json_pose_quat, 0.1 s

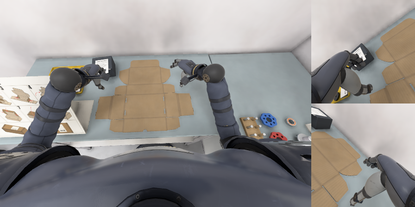R 503 -137 946, 22 19 -96, 89 36 28, 96, tips 15 -12 123, 21 106 124, 4 106 125, -13 107 122, -28 104 102. L 460 246 975, 15 2 -99, -99 -7 -15, 57, tips 15 -11 124, 21 -82 126, 4 -84 125, -12 -84 122, -28 -87 110. Base. Head -2 64. Camera 112 -5 1410, 44 -2 -90, -4 -100 0
{"right": {"position": [0.503, -0.137, 0.946], "rotation": [0.040, 0.549, 0.822, 0.143], "gripper": 0.096, "thumb": [0.015, -0.012, 0.123], "index": [0.021, 0.106, 0.124], "middle": [0.004, 0.106, 0.125], "ring": [-0.013, 0.107, 0.122], "little": [-0.028, 0.104, 0.102]}, "left": {"position": [0.460, 0.246, 0.975], "rotation": [0.057, -0.729, 0.680, -0.050], "gripper": 0.057, "thumb": [0.015, -0.011, 0.124], "index": [0.021, -0.082, 0.126], "middle": [0.004, -0.084, 0.125], "ring": [-0.012, -0.084, 0.122], "little": [-0.028, -0.087, 0.110]}, "base": [0.000, 0.000, 0.000], "head": [-0.042, 1.118]}

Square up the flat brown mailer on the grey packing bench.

{"right": {"position": [0.514, -0.146, 0.921], "rotation": [0.049, 0.516, 0.836, 0.178]}, "left": {"position": [0.480, 0.248, 0.928], "rotation": [0.110, -0.744, 0.652, -0.095], "gripper": 0.037, "thumb": [0.015, -0.021, 0.124], "index": [0.021, -0.070, 0.126], "middle": [0.004, -0.072, 0.125], "ring": [-0.012, -0.072, 0.122], "little": [-0.028, -0.077, 0.109]}}
